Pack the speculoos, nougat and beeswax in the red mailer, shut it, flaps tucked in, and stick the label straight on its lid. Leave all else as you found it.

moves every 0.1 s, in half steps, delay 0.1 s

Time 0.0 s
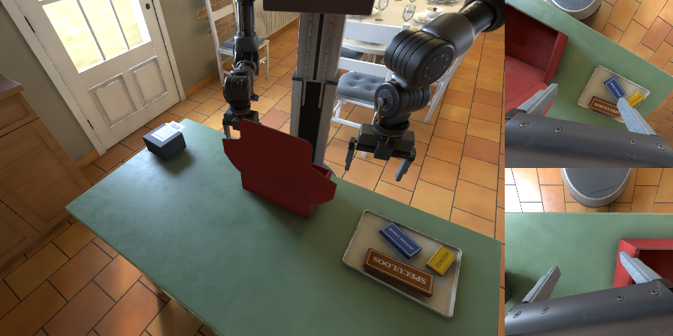C545 R481658439500600500594500465110e486618515 L566629368500600500594500465110e616535392

hold
L502500501
R498500501 L504500501 B500500498
R497500503 L506500500 B500500496
R495500505500502500500 L506500500500498500500 B500500493
R493500506 L506500500 B500500491
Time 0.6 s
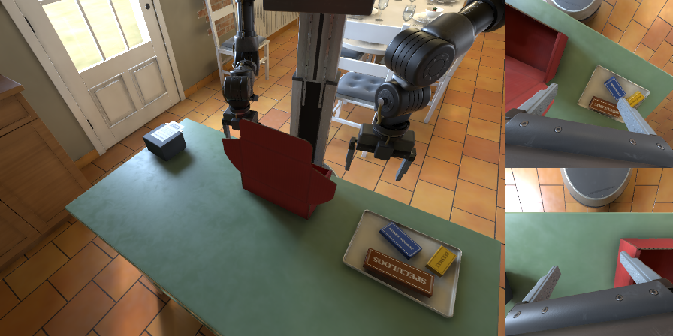C545 R480658440500600500593500464110e486618516 L566629367500600500594500465110e616535392

R493500506500502500500 L511500501500498500500 B500500489
R493500506500502500500 L517500502500496500500 B500500487
R495500505500502500500 L523500502500496500500 B500500485
R495500505500502500500 L528498503500496500500 B500500484
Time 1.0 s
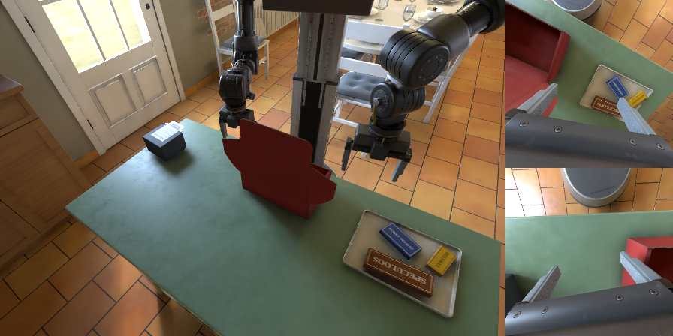C545 R476658443500600500592500460110e485619519 L564629367500600500593500464110e614535390

R497500505500502500500 L532500502500494500500 B500500483
R495498505 L536500503500492500500 B500500481
R495498505500502500500 L538500502500492500500 B500500479
R495500505 L540498503500494500500 B500500478
